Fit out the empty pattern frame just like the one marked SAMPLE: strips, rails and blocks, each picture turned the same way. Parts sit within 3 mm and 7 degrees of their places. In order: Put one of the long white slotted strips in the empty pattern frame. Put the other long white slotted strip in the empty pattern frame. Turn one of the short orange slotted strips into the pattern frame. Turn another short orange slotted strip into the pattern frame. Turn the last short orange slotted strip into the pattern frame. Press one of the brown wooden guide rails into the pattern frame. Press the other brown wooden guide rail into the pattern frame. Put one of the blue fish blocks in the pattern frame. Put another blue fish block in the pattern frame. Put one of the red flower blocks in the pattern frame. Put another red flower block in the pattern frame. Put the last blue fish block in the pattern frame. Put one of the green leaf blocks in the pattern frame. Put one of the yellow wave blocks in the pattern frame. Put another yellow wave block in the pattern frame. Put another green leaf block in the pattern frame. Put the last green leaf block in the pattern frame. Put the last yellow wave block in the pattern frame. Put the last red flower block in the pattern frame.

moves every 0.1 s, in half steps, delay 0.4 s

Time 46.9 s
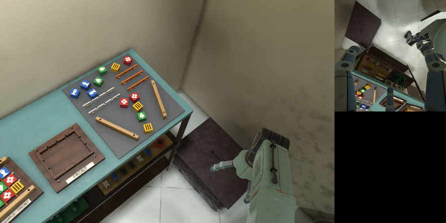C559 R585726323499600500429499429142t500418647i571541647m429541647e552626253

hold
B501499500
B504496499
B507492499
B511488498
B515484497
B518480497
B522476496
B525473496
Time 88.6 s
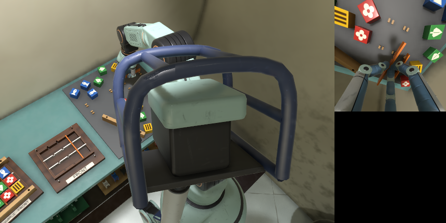C559 R484765447499600501450499587000t500490646i505504646m495504645e521651385

R445500398498544503500
R443500399498544503500
R443500399498546503500
R445500400499544502500
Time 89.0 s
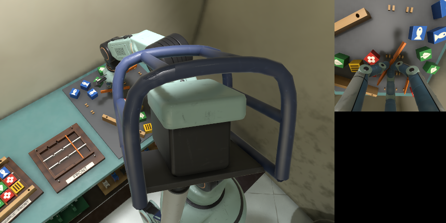C559 R472765425499600502482498598000t500490646i505504646m495504645e516645374

R445500398500544503500
R445500398499544504500
R443498399499546504500
R445500400498546503500
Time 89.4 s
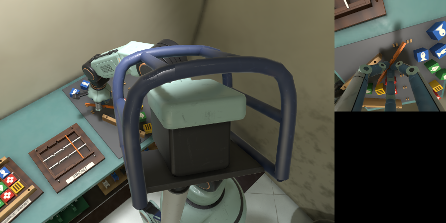C559 R457765401498600503519498598000t500490646i505504646m495504645e511643364

R445502400498544503500
R447504404498542503500
R453510414498538503500
R467524437498528503500
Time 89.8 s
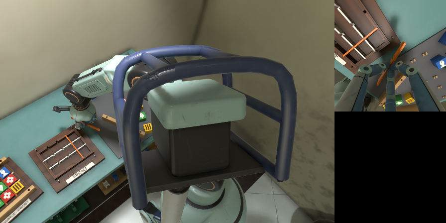C559 R445765379498600504551498586000t500490646i505504646m495504645e506643355

R481532465499516502500
R492522487499506502500
hold
hold
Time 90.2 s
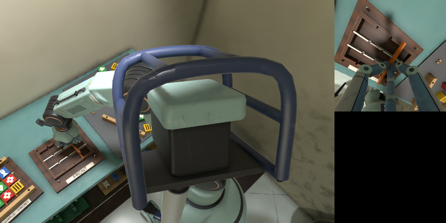C559 R435766362497600504571499570000t500490646i505504646m495504645e499646348

hold
R499502502499502504500
R498504503500504507500
R498506503
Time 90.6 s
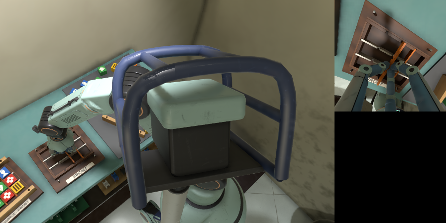C559 R434770359497600504574500567000t500490646i505504646m495504645e497647347

R499506502500500503500
hold
R502502501
R500502500
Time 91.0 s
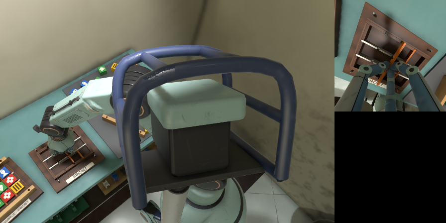C559 R433771359494600504575502566000t500490646i505504646m495504645e497647347

R498502496
R501502496
R504502498
R503504500497500498500
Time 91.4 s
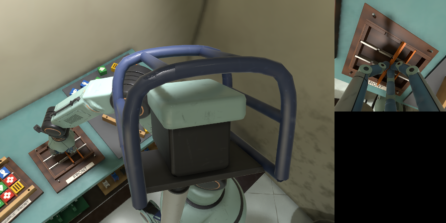C559 R433772360493600504575503566000t500490646i505504646m495504645e497647348

R502506501494500495500
R500504503494500495500
R500502503495500496500
R498502499
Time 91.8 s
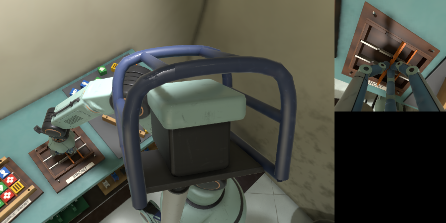C559 R433772359493600504575503566000t500490646i505504646m495504645e497647348

R497502498500500497500
R498504499
R499506502
R500506503
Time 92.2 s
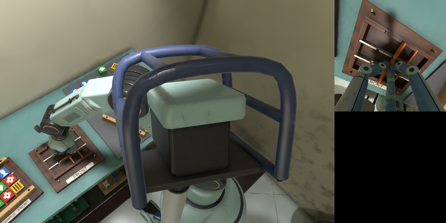C559 R434773359496600500575503566000t500490646i505504646m495504645e496649349

hold
hold
hold
Rt500512494i486491490m514491491
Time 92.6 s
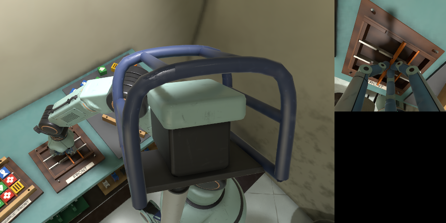C559 R433774359497600500575502566000t500490646i505504646m495504645e495650349

R500502500t500499500i499500500m501500500
Rt500498500i502501500m498501500
Rt500496499i503502499m497502499
R500498500t500492500i508504500m492504500
R500496500t500491500i508504500m492504501
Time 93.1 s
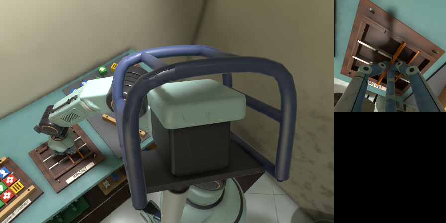C559 R433774359497600500575503566000t500490646i506504646m495505645e495650349

R500494500t500496501i507503501m493503502
R500490500i505502501m496501501
R504476505t500501500
R508464519500498500500m498500500
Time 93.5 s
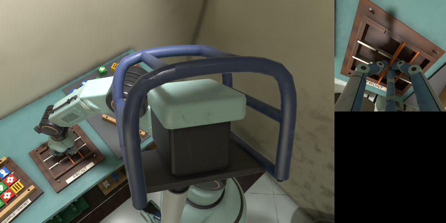C559 R433774359497600500575502566014t500483646i511508646m489508645e495650349

R524468551500494500500
R538478582500488500500
R548488602500486497500
R551498609500486497500
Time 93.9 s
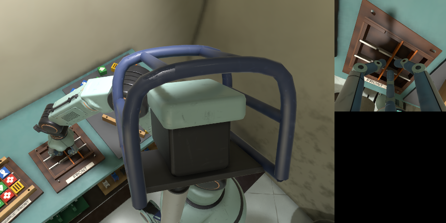C559 R434769361497600500575503566023t500480647i517510647m484509646e498647349

R549500610501484498500
R549500610503484500500
R551500609503486500500
R551500609501486498500
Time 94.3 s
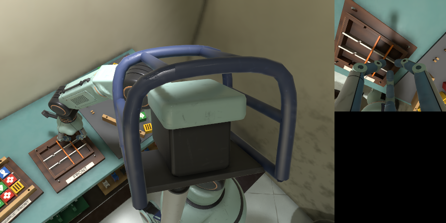C559 R444766381497600499568503573023t500480647i517510647m483510646e504645358

R551500612502484497500
R552502610502484497500
R552500610501486498500
R552500610503486500500
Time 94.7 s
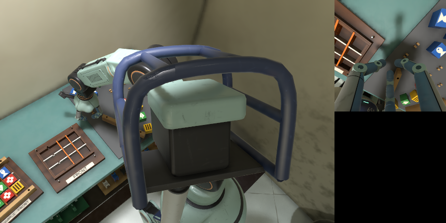C559 R455766405498600499559502580023t500480647i517510647m483510646e510646368

R551500612503484500500
R552500610501484498500
R552500610502486497500
R551502609502486497500
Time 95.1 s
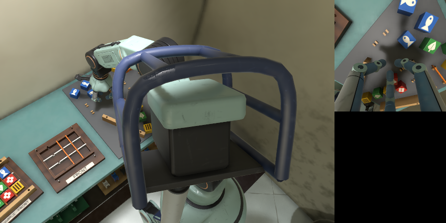C559 R466766426498600499551502586023t500480647i517510647m483510646e514650378

R549508605501486498500
R544514591503488500500
R530526563503492500500
R515532534501494498500
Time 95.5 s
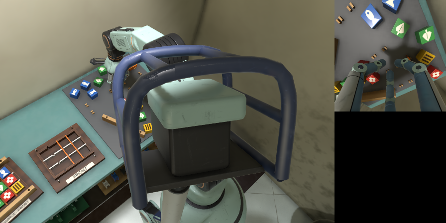C559 R479766453500600499539501592023t500480647i517510647m483510646e518658390

R503522512
R500508503502500501500
hold
hold
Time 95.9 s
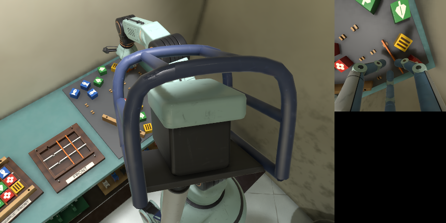C559 R486770467500600499533501594023t500480647i517510647m483510646e520668399

hold
hold
R497512498
R497526498
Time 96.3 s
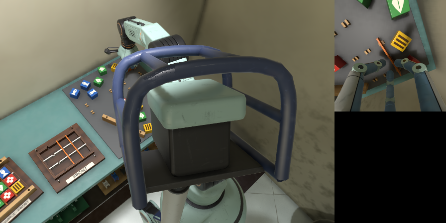C559 R486772468500600500533500595023t500480647i517510647m483510646e520668399

R498530499
R500526500
R500520500
R500514500
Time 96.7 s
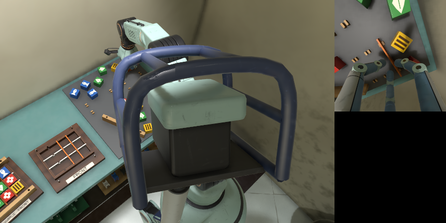C559 R486776467500600500533500595023t500480647i517510647m483510646e520669400

hold
hold
hold
Rt500505500i496497500m504498500
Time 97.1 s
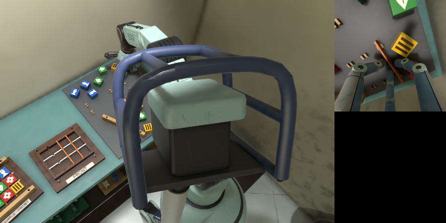C559 R486779467500600500533500595023t500480647i517510647m483510646e519672401

hold
Rt500505500i495497500m504498500
Rt500505500i495497500m504498500
Rt500505500i495497500m504498500
Rt500505500i495497500m504498500
Rt500501500i499500499m504498500
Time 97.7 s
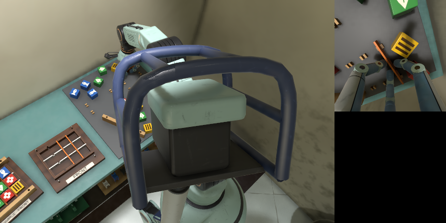C559 R486779467500600500533500595016t500485647i514508647m486508646e519672401

Rt500499500m505497500
Rm505497500
Rt500501499i498499499m502499499
Rt500511495i487492493m512494492
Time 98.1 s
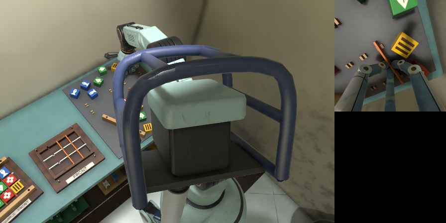C559 R486779467500600500533500595007t500489647i510506648m490506647e519672401

Rt500519489i476486484m522488483
Rt500523485i470483476m528485476
hold
Rm526486477
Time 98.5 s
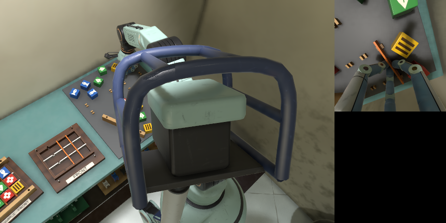C559 R486779467500600500533500595005t500489647i511506647m493503647e519672401

R500496500
R500486500
R500470500
R496452492500496500500
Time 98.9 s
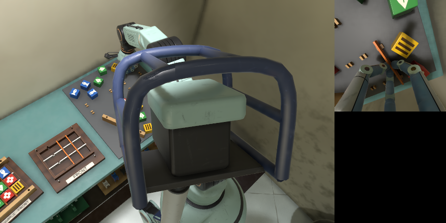C559 R486779467500600500533500595000t500493645i509505646m495502645e519672401

R489436479500492500500
R476446452498482499500
R459466421498470499500
R448488400498460499500
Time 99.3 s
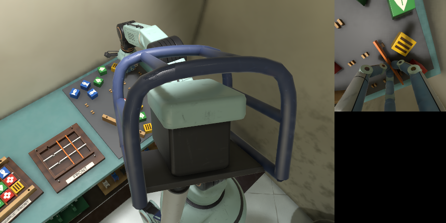C559 R485775467500600500532500595000t500493645i509505646m495502645e520668399

R444496392498456499500
R443498389498456499500
R445500390497458498500
R443500389496456499500
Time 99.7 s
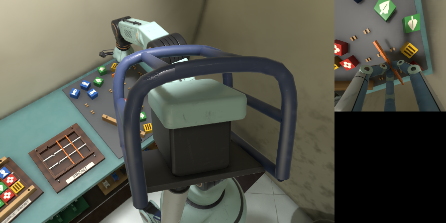C559 R479765454500600500515500599000t500493645i509505646m495502645e517658389

R442500388497456500500
R443500386497456500500
R443500386496456499500
R443500389496456499500
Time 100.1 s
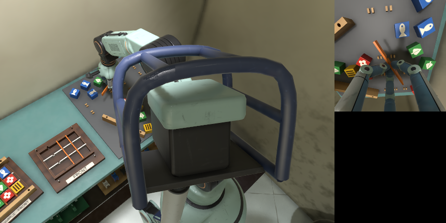C559 R466765430501600499482501598000t500493645i509505646m495502645e512651378

R443500389497456500500
R443500389497456500500
R445500390497458500500
R445500388494456501500
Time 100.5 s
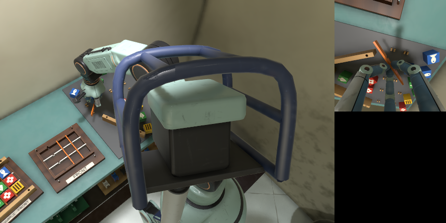C559 R453765406502600498450503587000t500493645i509505646m495502645e506648367

R445500390494456501500
R445502393497458500500
R445506393497460500500
R455516413496466502500
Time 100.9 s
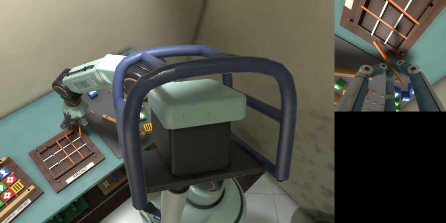C559 R441765382503600498424504565000t500493645i509505646m495502645e500648357

R472528444496478502500
R486528472497488500500
R494514491
hold
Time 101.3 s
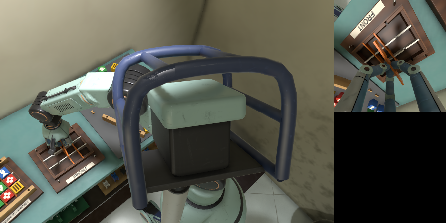C559 R427767357504600497407505536000t500493645i509505646m495502645e493651348

hold
R503502500496500505500
R502504497494500505500
R501504498495500504500
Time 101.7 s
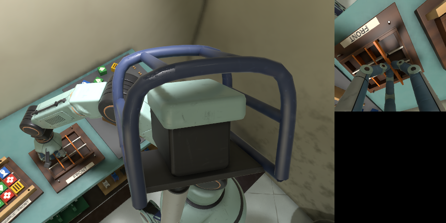C559 R425770353504600496405505531000t500493645i509505646m495502645e490654346

R501506498
R498506499
hold
R502502501
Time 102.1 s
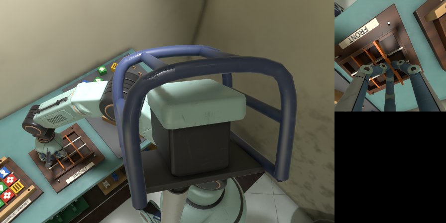C559 R426771353501600493405504531000t500493645i509505646m495502645e491653347

R503502502
R499502504
R495502504
R497502500503500502500
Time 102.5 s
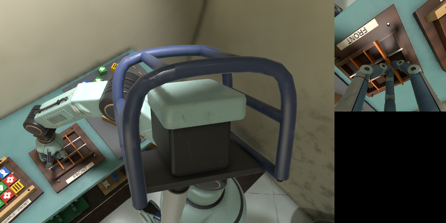C559 R426772353501600492405503531000t500493645i509505646m495502645e491654347

R500504497505500506500
R501504496505500506500
R500502497503500502500
R502502501
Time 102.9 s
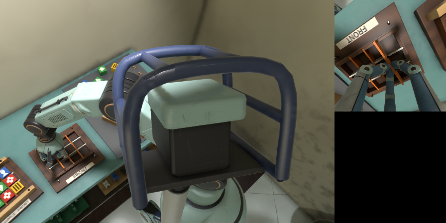C559 R425773353500600493405502531000t500493645i509505646m495502645e490654347

R504502505502500501500
R503502502
R501504498502500501500
R500504497
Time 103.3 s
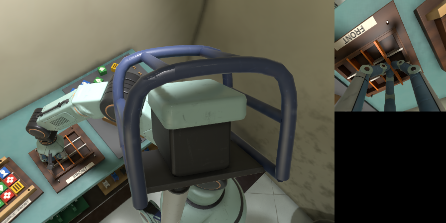C559 R425773353498600496405499531000t500493645i509505646m494502645e491653347

hold
hold
hold
Rt500511494i484491490m514492490
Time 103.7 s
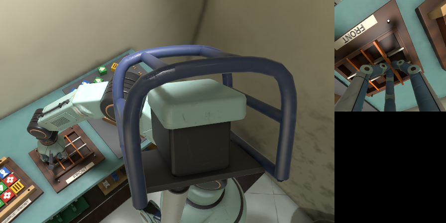C559 R426774353497600497405498531000t500493645i509505646m495502645e491653346

R500502500t500499500i499500500m501500500
Rt500498500i502501500m498501500
R500500500t500496500i503502500m497502500
R500496500t500492500i506504499m492505500
R500494500t500492501i507504500m491506501
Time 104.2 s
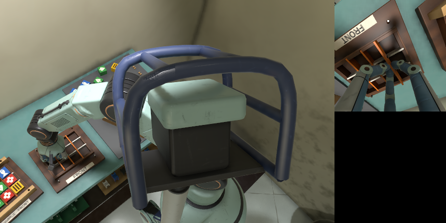C559 R426774353497600497405498531002t500492645i510505647m494502646e491653346

R500494500t500494501i504503500m493505501
R502492501t500497501i501501500
R506478505m498502500
R516466512500496500500t500499500m499501500
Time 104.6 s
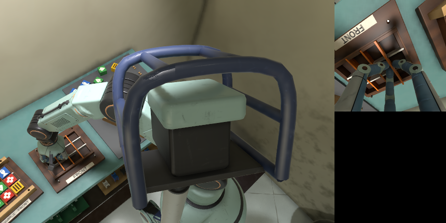C559 R426773353497600497405498531016t500484646i516509646m487506646e491653346

R543470530501490498500t500499500
R571478549501484498500
R588488559501482498500
R594496564501480498500
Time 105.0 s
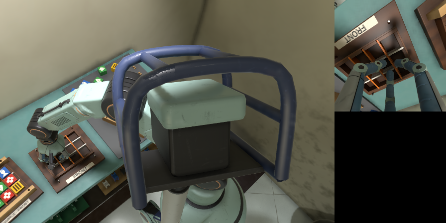C559 R427770354497600497405498530022t500481647i517510646m483509646e494650347

R598500567504478498500
R593500566504480498500
R595500567502480497500
R596500565502478497500
